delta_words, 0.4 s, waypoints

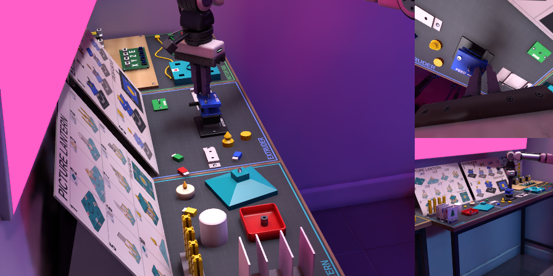R -57 675 1467, 0 100 0, -82 0 58, 13. Camera 763, -3 48 88, 100 7 0

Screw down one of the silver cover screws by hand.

R down 1 ccw 57
